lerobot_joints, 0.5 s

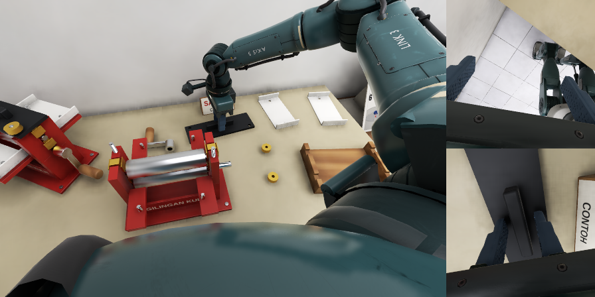R joints 97 44 -124 83 -81 62 139, 514 -295 25, 1 0 -100, 97 -23 1, 35. L joints 14 119 13 112 127 -103 26, 299 387 377, 0 0 -100, 0 -100 0, 110. Torso joints 378. Base. Head -33 51. Camera 94 -41 500, 53 -34 -78, -54 -84 0
{"right_j1.pos": 97.0, "right_j2.pos": 44.0, "right_j3.pos": -123.8, "right_j4.pos": 83.2, "right_j5.pos": -80.8, "right_j6.pos": 61.8, "right_j7.pos": 138.8, "right_grip.pos": 32, "left_j1.pos": 14.1, "left_j2.pos": 118.6, "left_j3.pos": 13.0, "left_j4.pos": 111.8, "left_j5.pos": 127.2, "left_j6.pos": -103.0, "left_j7.pos": 26.0, "left_grip.pos": 100, "t1.pos": 378.3, "forward.pos": 0.0, "left.pos": 0.0, "turn_left.pos": 0.0, "pan.pos": -32.5, "tilt.pos": 51.0}

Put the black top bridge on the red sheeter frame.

{"right_j1.pos": 96.9, "right_j2.pos": 44.2, "right_j3.pos": -123.9, "right_j4.pos": 83.3, "right_j5.pos": -81.0, "right_j6.pos": 61.5, "right_j7.pos": 138.8, "right_grip.pos": 0, "left_j1.pos": 14.1, "left_j2.pos": 118.5, "left_j3.pos": 13.0, "left_j4.pos": 111.8, "left_j5.pos": 127.2, "left_j6.pos": -103.0, "left_j7.pos": 26.0, "left_grip.pos": 100, "t1.pos": 378.3, "forward.pos": -0.1, "left.pos": 0.0, "turn_left.pos": 0.0, "pan.pos": -32.5, "tilt.pos": 50.9}
